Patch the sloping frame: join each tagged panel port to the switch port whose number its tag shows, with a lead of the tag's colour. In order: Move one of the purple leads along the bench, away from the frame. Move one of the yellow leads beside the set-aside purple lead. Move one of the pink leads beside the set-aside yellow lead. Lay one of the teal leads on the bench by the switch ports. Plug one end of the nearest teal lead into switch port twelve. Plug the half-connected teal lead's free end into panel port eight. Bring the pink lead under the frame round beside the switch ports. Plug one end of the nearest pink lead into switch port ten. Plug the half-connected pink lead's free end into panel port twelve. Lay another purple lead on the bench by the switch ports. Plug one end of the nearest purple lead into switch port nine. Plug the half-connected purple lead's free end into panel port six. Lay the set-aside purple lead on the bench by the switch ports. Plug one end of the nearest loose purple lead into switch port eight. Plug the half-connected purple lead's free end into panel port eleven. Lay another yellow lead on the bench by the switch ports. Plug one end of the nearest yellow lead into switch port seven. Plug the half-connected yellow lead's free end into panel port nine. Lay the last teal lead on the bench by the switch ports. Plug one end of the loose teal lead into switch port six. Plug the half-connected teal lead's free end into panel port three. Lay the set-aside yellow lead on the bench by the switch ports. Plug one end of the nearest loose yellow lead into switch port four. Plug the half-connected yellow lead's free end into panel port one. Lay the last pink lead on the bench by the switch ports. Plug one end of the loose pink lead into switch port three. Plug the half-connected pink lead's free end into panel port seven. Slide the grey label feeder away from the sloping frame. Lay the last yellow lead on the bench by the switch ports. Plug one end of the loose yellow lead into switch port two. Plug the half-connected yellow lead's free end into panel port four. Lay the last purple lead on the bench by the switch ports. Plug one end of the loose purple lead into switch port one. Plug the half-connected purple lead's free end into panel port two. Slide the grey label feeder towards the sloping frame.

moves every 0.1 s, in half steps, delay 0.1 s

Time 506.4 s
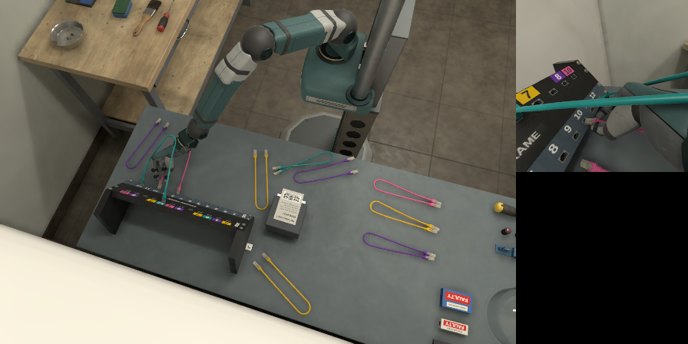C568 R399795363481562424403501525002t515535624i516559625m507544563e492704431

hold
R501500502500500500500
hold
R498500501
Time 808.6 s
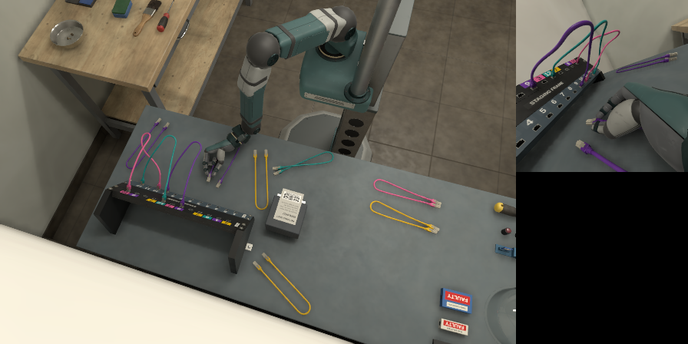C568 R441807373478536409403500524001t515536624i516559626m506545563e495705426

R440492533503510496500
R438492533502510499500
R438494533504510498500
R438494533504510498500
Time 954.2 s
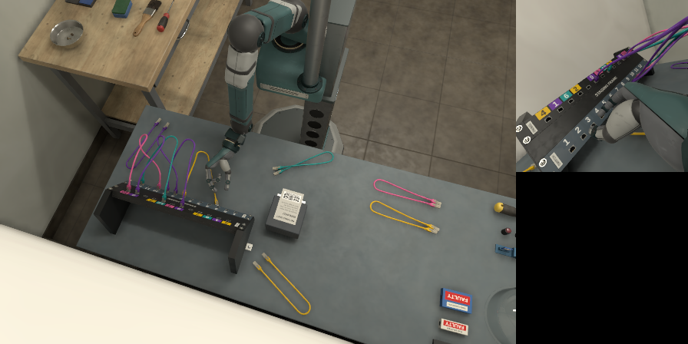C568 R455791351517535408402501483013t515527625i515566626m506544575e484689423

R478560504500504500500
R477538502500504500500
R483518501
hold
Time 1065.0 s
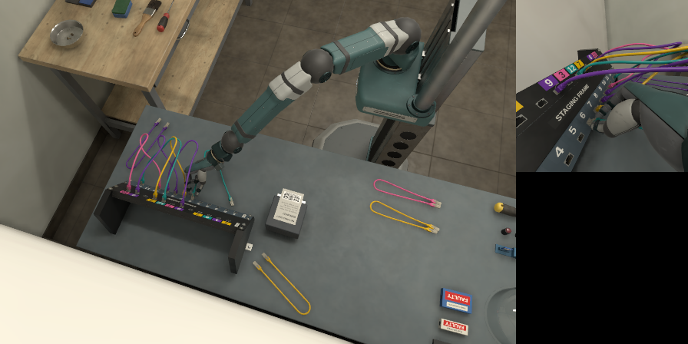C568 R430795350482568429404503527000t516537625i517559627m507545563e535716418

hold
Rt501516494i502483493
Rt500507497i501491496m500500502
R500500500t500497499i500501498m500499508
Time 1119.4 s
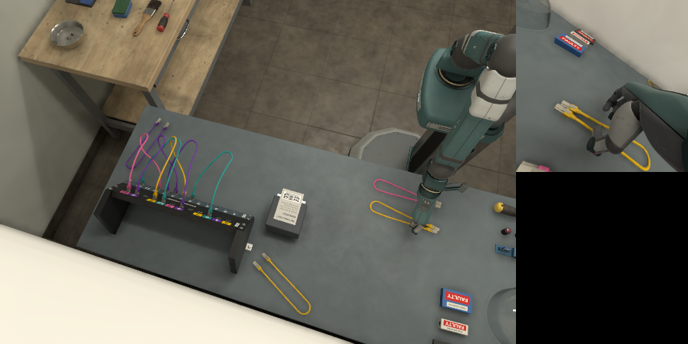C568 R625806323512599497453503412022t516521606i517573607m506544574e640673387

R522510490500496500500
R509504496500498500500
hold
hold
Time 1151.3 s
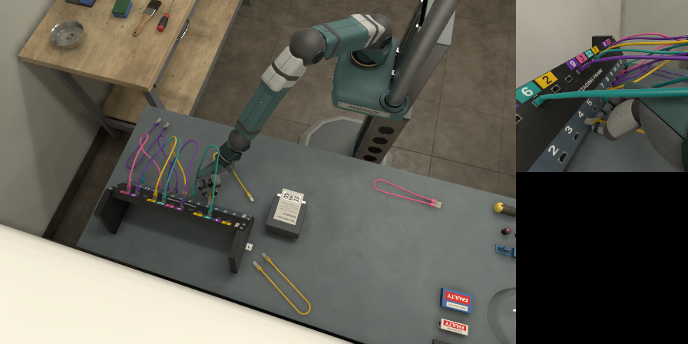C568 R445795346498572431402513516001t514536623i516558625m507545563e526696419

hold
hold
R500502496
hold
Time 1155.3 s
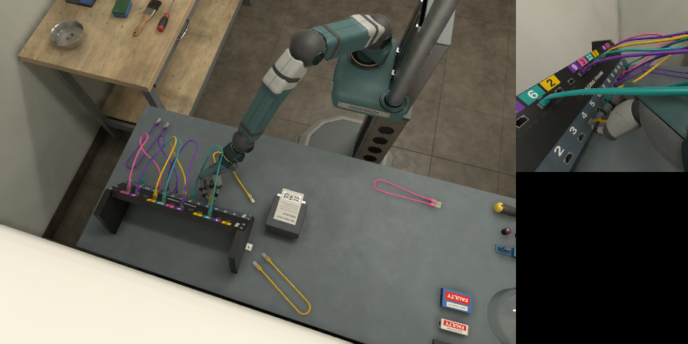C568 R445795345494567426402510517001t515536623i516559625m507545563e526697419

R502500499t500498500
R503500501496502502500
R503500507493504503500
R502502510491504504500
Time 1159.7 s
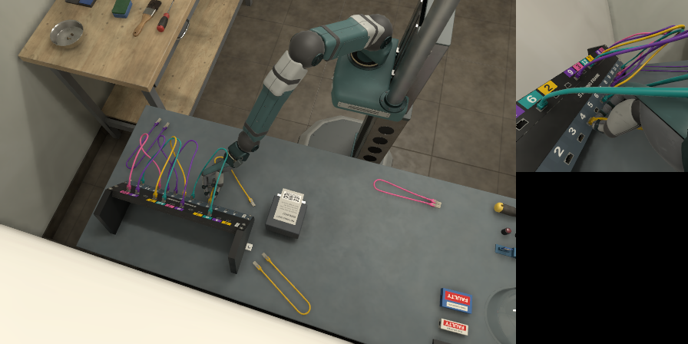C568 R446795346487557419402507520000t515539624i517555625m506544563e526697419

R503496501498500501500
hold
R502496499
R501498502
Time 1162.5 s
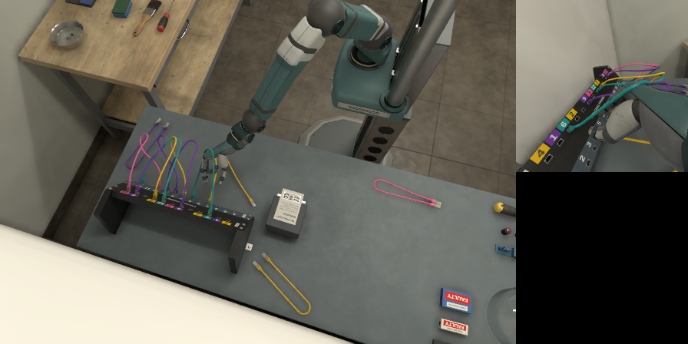C568 R452768349487556418402507520013t515527624i515567626m506543574e539675428

R563386581502500510500
R558372614502502514500
R518478538496500502500i500499500m499501501
R496486562
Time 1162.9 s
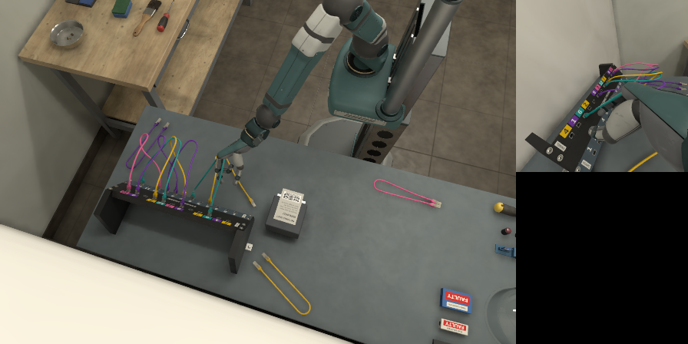C568 R466759346493558419402511517014t515527624i515568626m507543574e553662436

R477464630i500497499
R455450645501502515500
Ri500498500
R499504540502498499500i500499500 B500500500
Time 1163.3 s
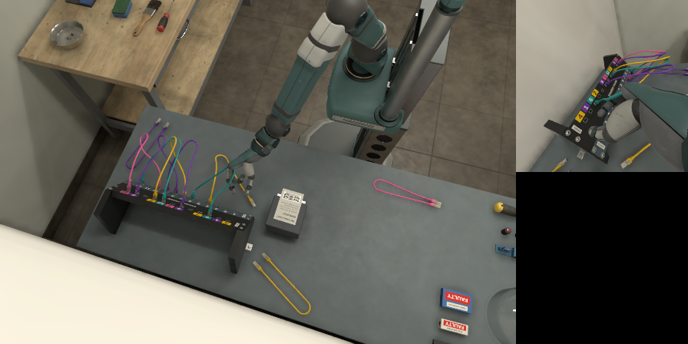C568 R475762339497554416403519516013t515527624i515566625m506544575e555662434

hold
hold
R403500585i500501500
hold
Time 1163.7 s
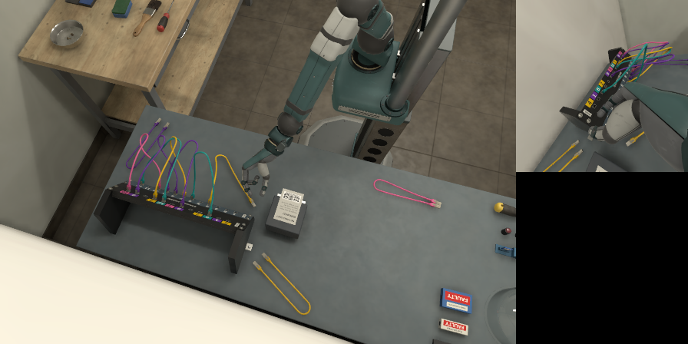C568 R486759340501551414403521512013t515527624i515565625m506544575e554664429

R455528493
R484510499
hold
hold
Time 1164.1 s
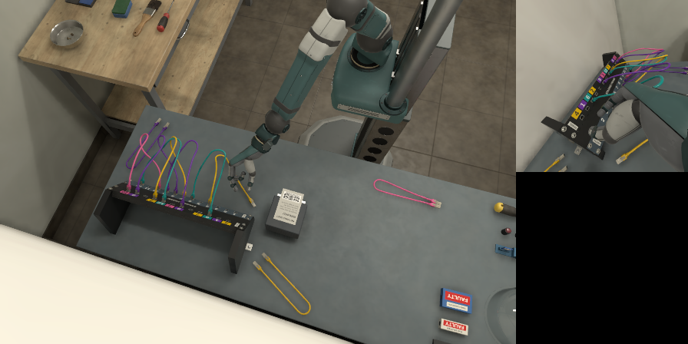C568 R476763342498555416403519515013t515527624i516566625m506544575e549668428

R498498501
R499506489
hold
hold
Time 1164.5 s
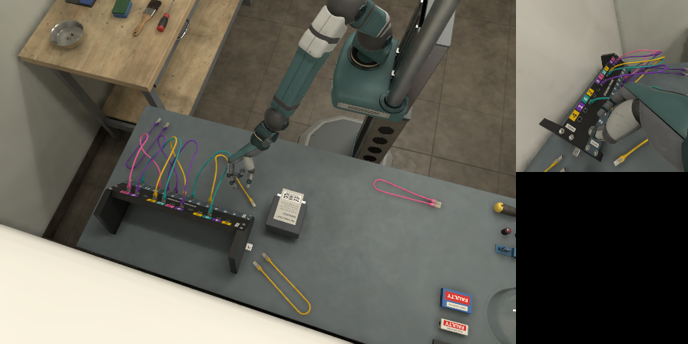C568 R475763344498554416403519515013t515527624i516566625m506544575e549668428

hold
hold
hold
hold
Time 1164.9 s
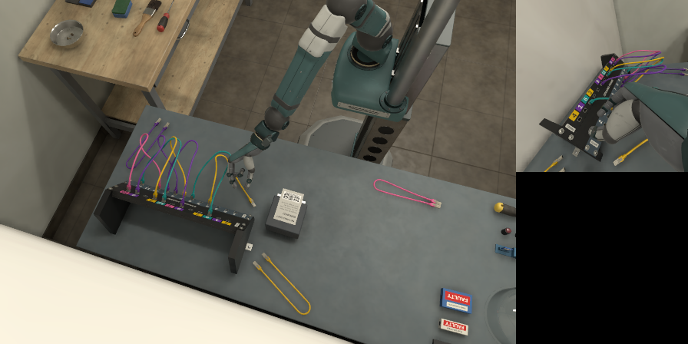C568 R475763344498554416403519515013t515527624i516566625m506544575e549668428

hold
R517506499498498501500t500501500
R537512498499494503500t500505499i500497499m501500499
R563520497497492504500t500501500i499501500
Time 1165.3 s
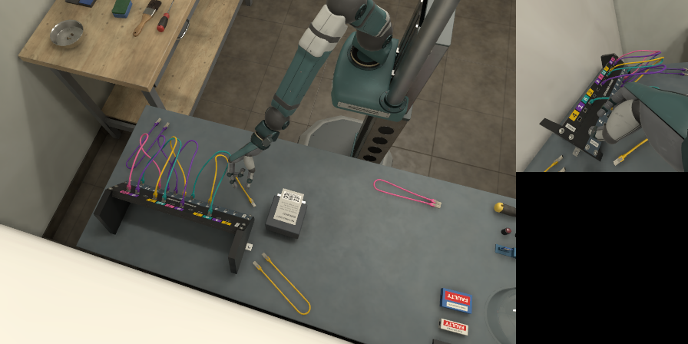C568 R476763344498554416403519514013t515527624i516566625m506544575e549668428

R583528494495488504500i499500500
R608536494494484505500i500501501
R622542491492482506500
R629544492492480506500
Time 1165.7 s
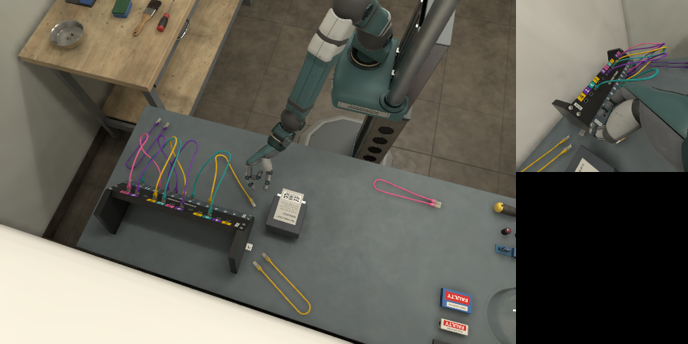C568 R492768344503551414401516506012t515529624i515566625m507544574e553667426

R633546491492478506500
R634544490491476504500
R634546488491476504500
R634546488491474504500
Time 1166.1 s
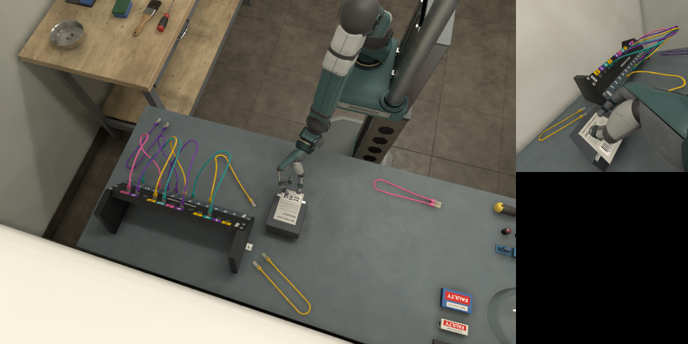C568 R519778343514547413401511490012t515528624i515566626m507544574e557670418

R634546488491474504500
R634544490490472502500
R634544490490472502500
R632544489490470502500
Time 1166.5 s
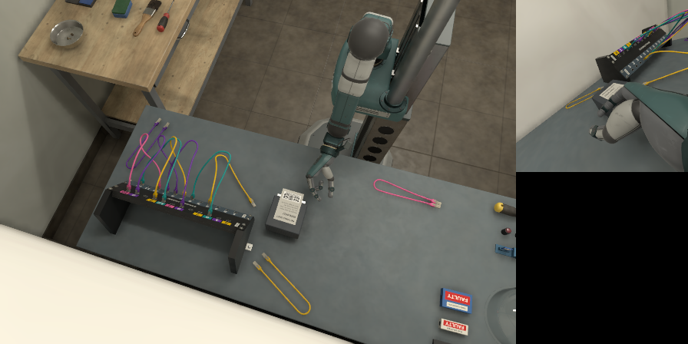C568 R547787341529542414404507472012t515528624i515566626m507544574e563678406

R627544489492472502500
R613538491492474502500
R594532493492478502500
R569522496494484501500
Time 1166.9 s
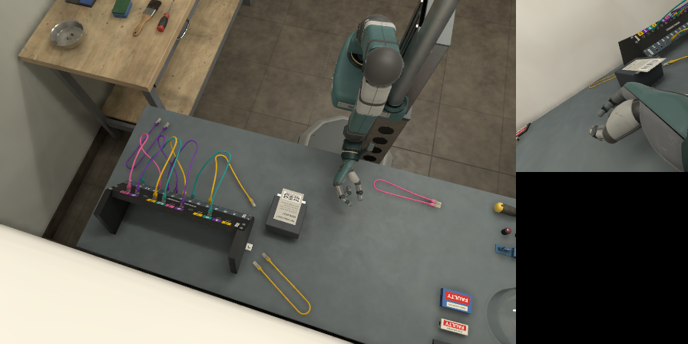C568 R572796340544537419412503453012t515528624i515566626m507544574e573690394

R549514497497488499500
R525506497
R511502499
hold
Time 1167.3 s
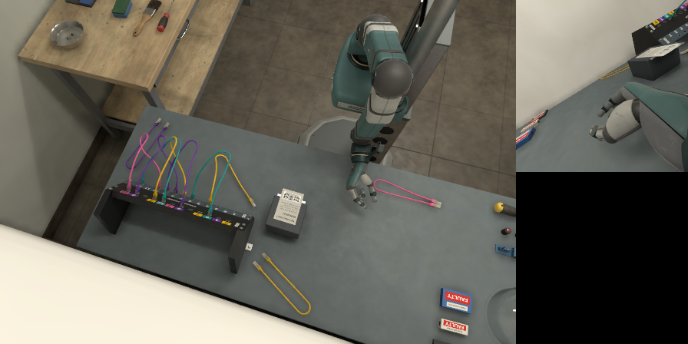C568 R583799339551535422416502446012t515528624i515566626m507544574e579695390

hold
R500500500
B505500500
B513500500
B523500499
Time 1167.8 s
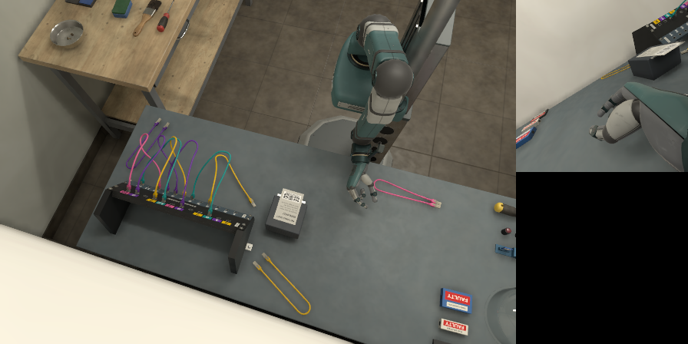C568 R583799339551535422416502446012t515528624i515566626m507544574e579695390

B533500499
B542500498
B550500498
B556500498
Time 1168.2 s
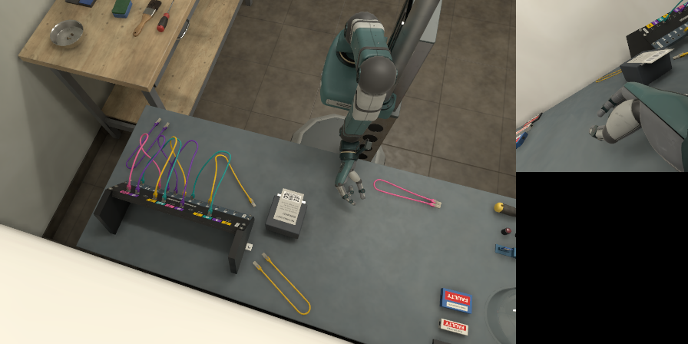C568 R571799343551535422416502446012t515528624i515566626m507544574e567695394

B562500498
B567500499
B570500499
B572500499
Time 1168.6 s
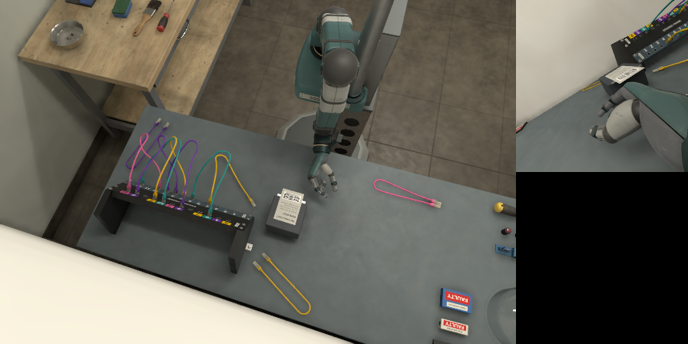C568 R550799350551535422416502446012t515528624i515566626m507544574e543695402

B572500498
B572500498
B569500498
B566500499
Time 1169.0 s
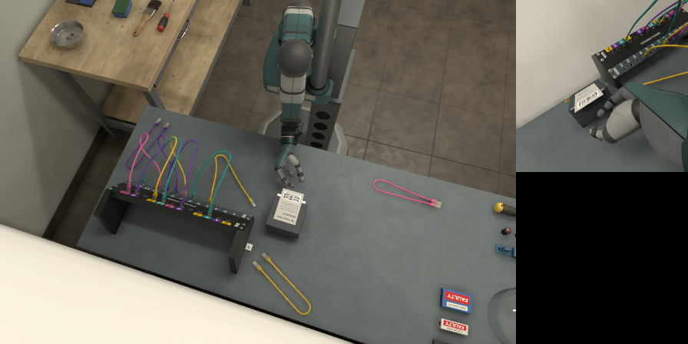C568 R521799359551535421416502446012t515528624i515566626m507544574e514695411

B562500499
B556500499
B549500499
B540500499
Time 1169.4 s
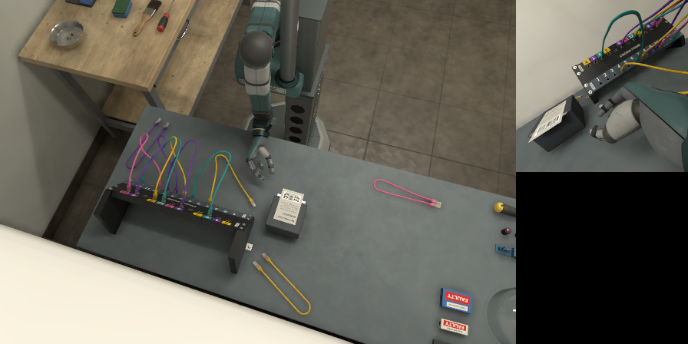C568 R495799367550535421415502447012t515528624i515566626m507544574e489695419

B532500499
B522500500
B513500500
B507500505
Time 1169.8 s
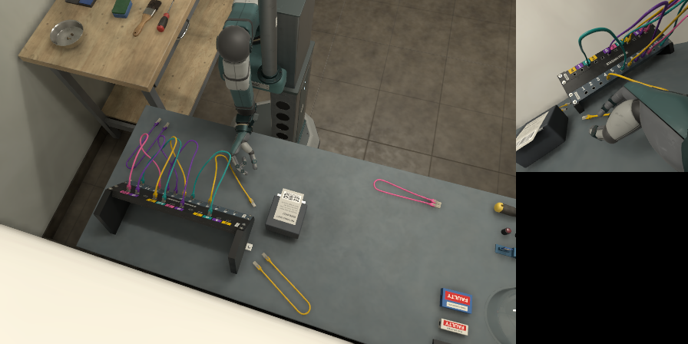C568 R478799373550535421415502447012t515528624i515566626m507544574e475695424

B513500518
R500500500 B524501536
B531501545
R498500501 B528501539
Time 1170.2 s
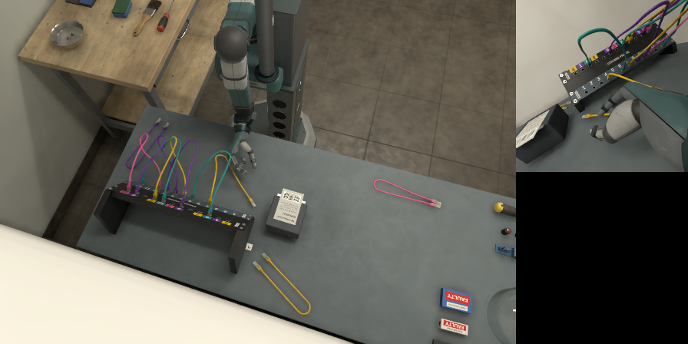C568 R479799373554535424418502443012t515528624i515566626m507544574e473695424

B517500522
hold
R500500500
hold
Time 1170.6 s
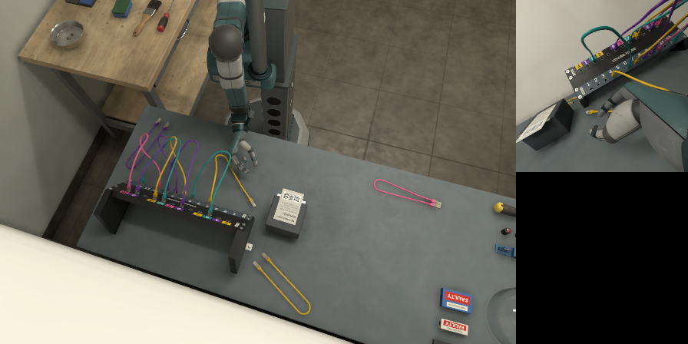C568 R480799375560535428423502437012t515528624i515566626m507544574e471695425

hold
hold
hold
R499504483
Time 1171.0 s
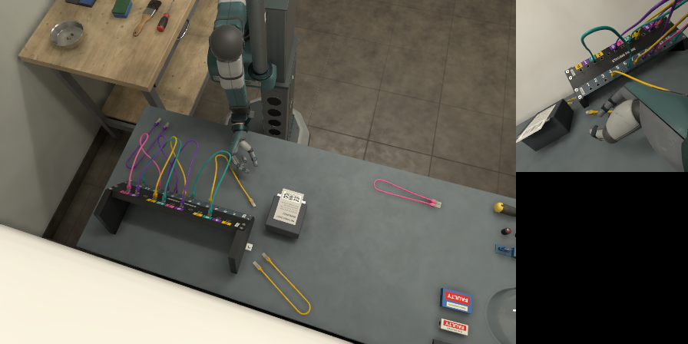C568 R480799374559535428422502437012t515528624i515566626m507544574e471695425

R498510463
R497516446
R498520439
R495520434
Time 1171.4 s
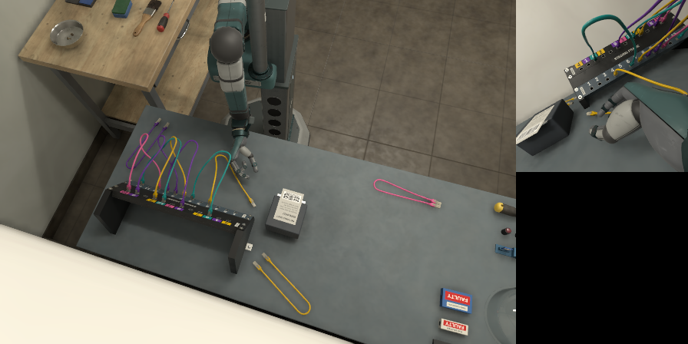C568 R480801370559535428422502437012t515528624i515566626m507544574e471697424

R494520436500500500500
R494516445
R496512458
R496506478
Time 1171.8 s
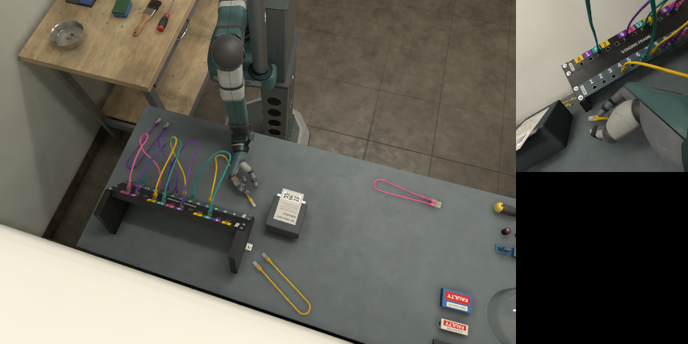C568 R480805355559535427422502437012t515528624i515566626m507544574e471702422

R497502493500500500500
hold
hold
hold
R499502487501500502500
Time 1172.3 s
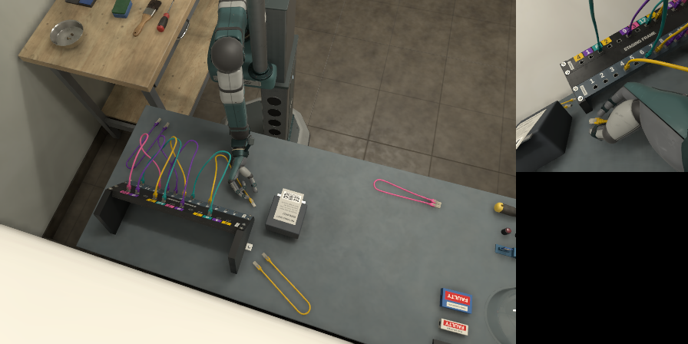C568 R479806352559535427422502438012t515528624i515566626m507544574e470703421

R497506475
R497512475504500503500
R499516485
R499516494
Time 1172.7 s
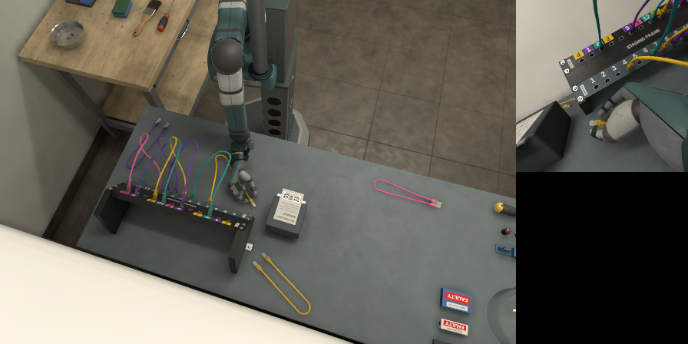C568 R479807348559536427422501437012t515528624i515566626m507544574e470704421

R499514498
R500508500
hold
R500502500m499499501
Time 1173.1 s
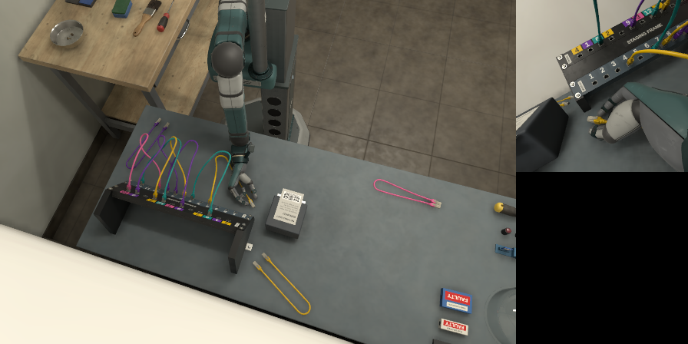C568 R479810347559537428422501437012t515528624i516566626m507544574e470707420

hold
hold
Rt500505500i500494500
hold
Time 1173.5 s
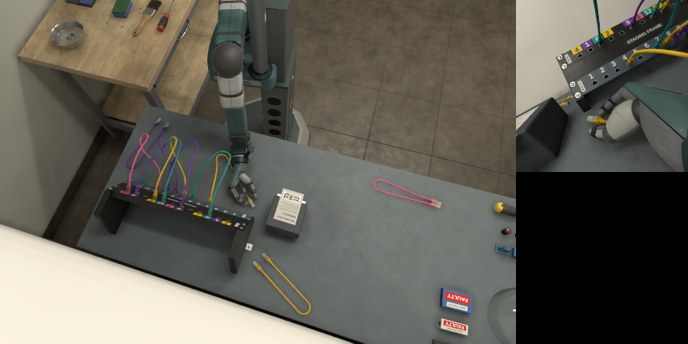C568 R479810347559537428422501437011t516528624i516566626m506543574e470707420

Ri500494500
Rt500505500i500498499m500501500
Rt499504500
Rt499504500
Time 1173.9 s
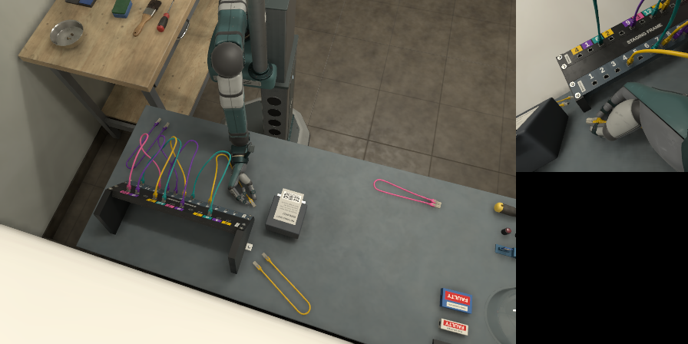C568 R479810347558537428422501437004t516533624i516561626m506543574e470707420

hold
Rt499505498i500494499
Rt500511496i501488497m500500497
Rt501516494i503483494
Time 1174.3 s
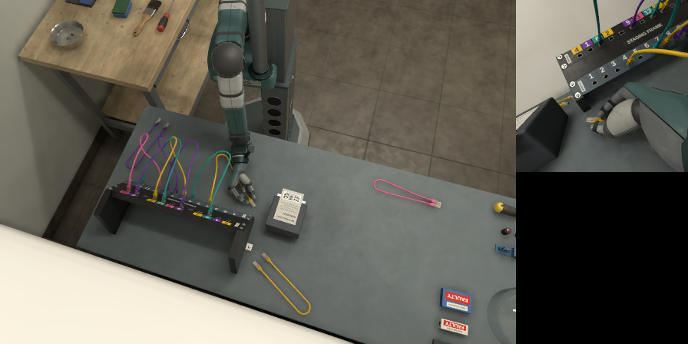C568 R479810347559537428422501437002t516536625i516561625m506544574e470707420

Rm500500497
Rm500500497
R501500502t500511496i501489496m500500497
Rt500507498i500494498m500500497
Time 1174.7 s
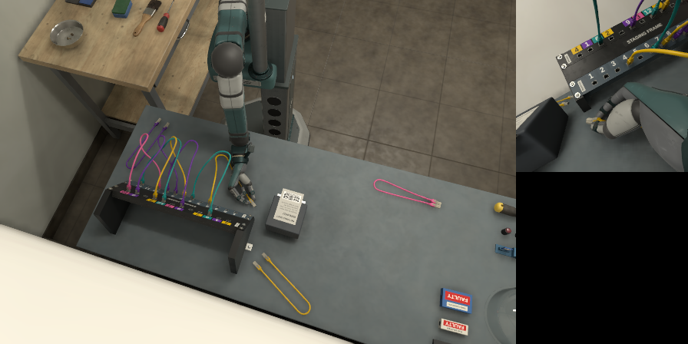C568 R479810347559537428422501437000t516536624i517558625m506544571e470707420

Rm500500497
Rm500500497
Rm500500497
hold
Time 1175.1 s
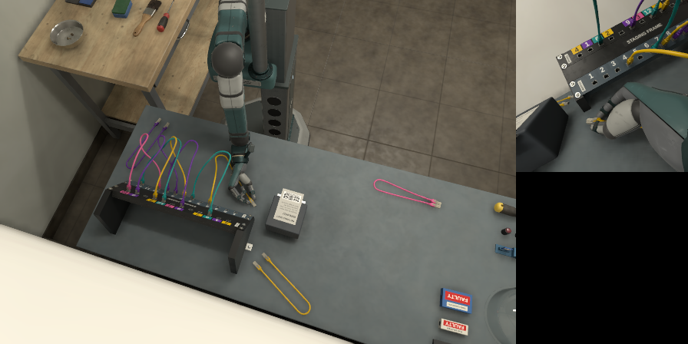C568 R479810347559537428422501437001t516535624i516559625m506544568e470707420

Rm500500497
hold
hold
hold
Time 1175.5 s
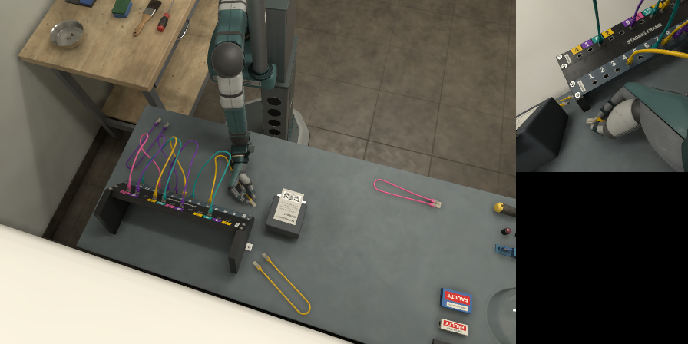C568 R479810347559537428422501437001t516535624i516559625m506545564e470707420

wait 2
R499494503
R497486504
R497474504
R498464501
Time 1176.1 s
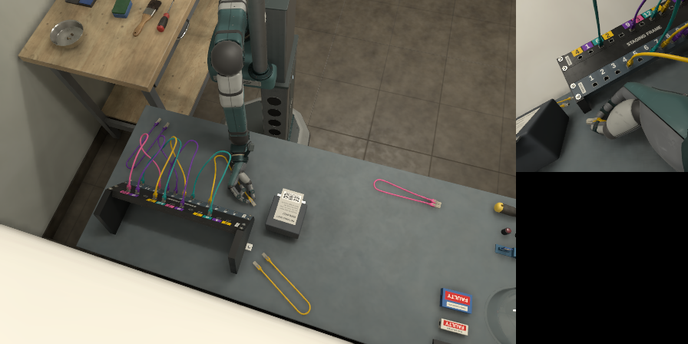C568 R479809347558537428422501437001t516536624i516559625m506545564e470705420

R504448494504498503500
R507434488504498505500
R512420483506496504500
R511414481506496504500
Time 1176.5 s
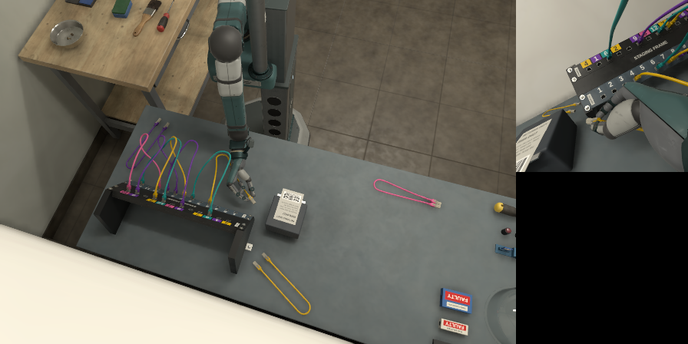C568 R479799346558539429422501437001t516536624i516559625m506545564e470696424

R512420483507496506500
R511432486504496505500
R507448488504498503500
R505464491503498501500
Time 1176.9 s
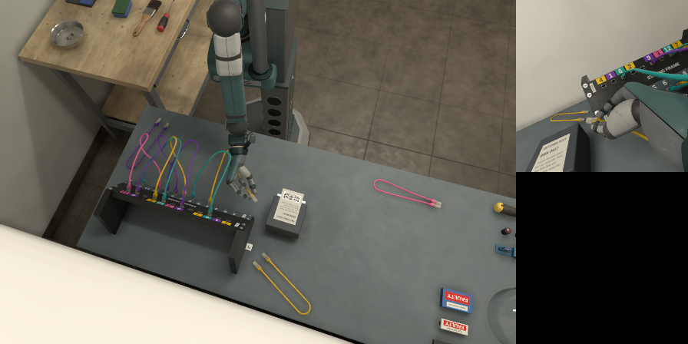C568 R481783343559544432424501435001t516536624i516559625m506545564e471682433

R503482496
R502494499
hold
hold
hold
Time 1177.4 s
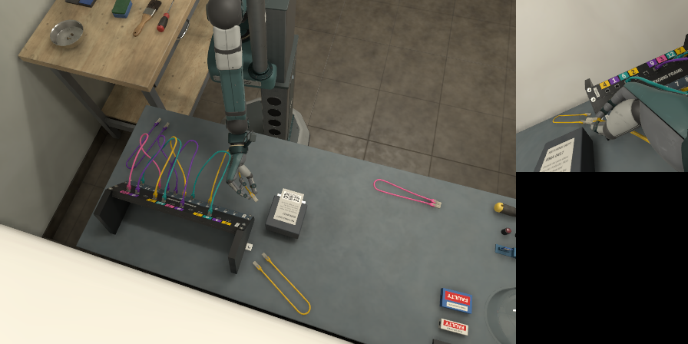C568 R482778342559545433424502435001t516536624i516559625m506545564e471678436

B497500496
B488500484
B475501468
R503500501 B467501455
R500500500501500502500 B470501458
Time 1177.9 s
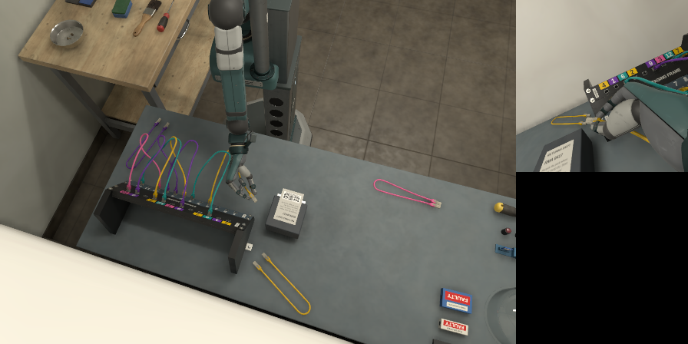C568 R481778341557545431422502437001t516536624i516559625m506545564e474678436

B483501474
R496498502 B489501489
R499498503 B482501500
R506500499 B466500502
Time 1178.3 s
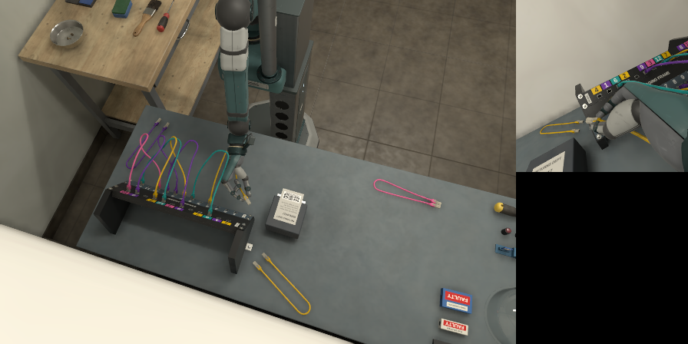C568 R477778340551546427417502444001t516536624i516559625m506545564e477678435

B453500500
B444501498
B440501496
B442501498
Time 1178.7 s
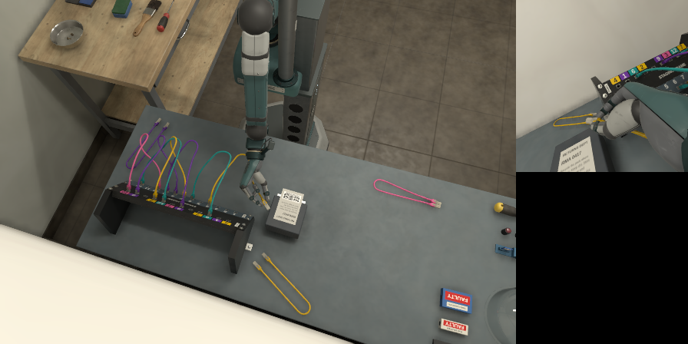C568 R495778335551546427418502443001t516536624i516559625m506545564e494678430

B450501500
B462501501
B477500501
hold
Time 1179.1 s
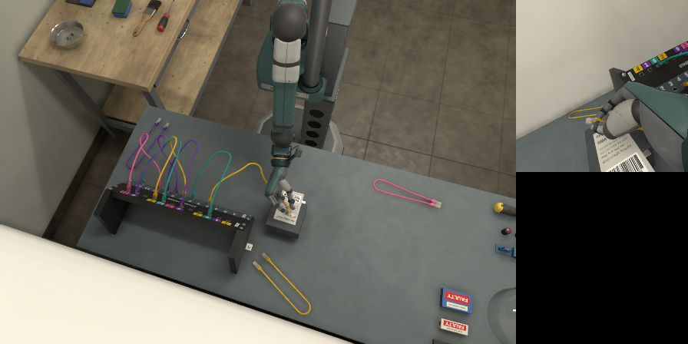C568 R513779329550546427417501444001t516536624i516559625m506545564e514678423

hold
hold
hold
hold
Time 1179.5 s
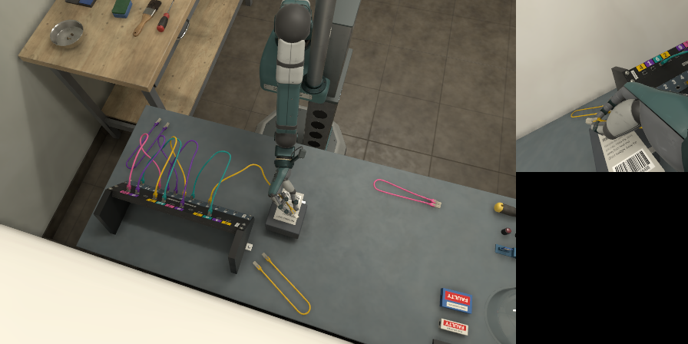C568 R515778328551546427417502444001t516536624i516559625m506545564e516678423

hold
hold
R487500506500502500500
R473500513500506500500
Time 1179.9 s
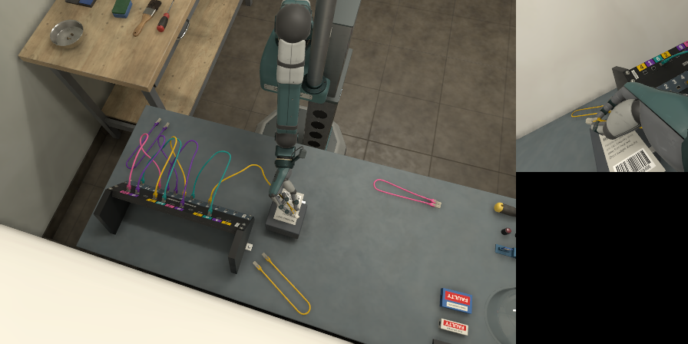C568 R516778328551546427417502444001t516536624i516559625m506545564e516678423

R455500521500508500500
R442498527500512500500
R429498533500514500500
R418500537500516500500
